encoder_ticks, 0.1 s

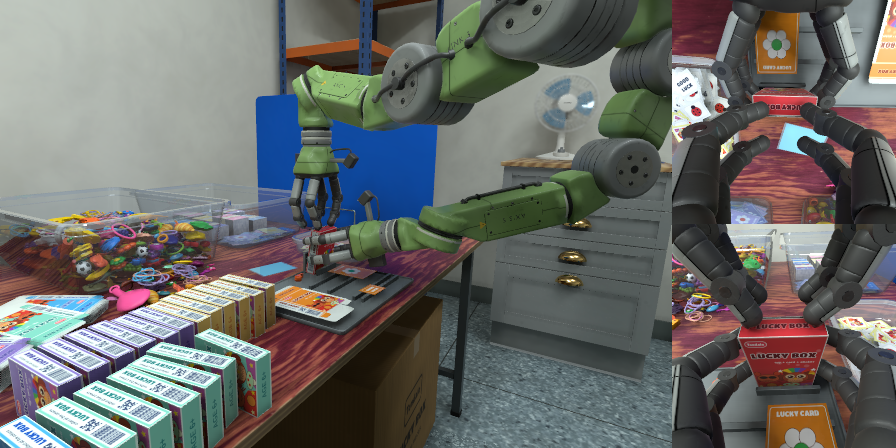R joints -35 -24 30 71 87 40 -9, 546 -46 58, 97 -1 -26, -1 -100 0, 59, tips 18 -37 146, 18 38 146, -18 38 146, -18 -37 146. L joints -27 24 35 42 45 -127 -19, 560 -47 109, -1 0 -100, 1 100 0, 27, tips 18 22 146, 18 -22 146, -18 -21 146, -18 22 146. Torso joints 661. Base. Camera 98 622 269, 52 -83 -20, -85 -53 1
1652,1772,2386,2859,3038,2504,1950,59,18,-37,146,18,38,146,-18,38,146,-18,-37,146,1742,2327,2445,2521,2561,608,1833,27,18,22,146,18,-22,146,-18,-21,146,-18,22,146,661,0,0,2048

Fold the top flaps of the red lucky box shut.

1652,1771,2386,2859,3037,2504,1950,44,18,-35,146,18,34,146,-18,34,146,-18,-34,146,1740,2317,2462,2523,2571,592,1845,29,18,22,147,18,-22,147,-18,-22,146,-18,22,147,661,0,0,2048
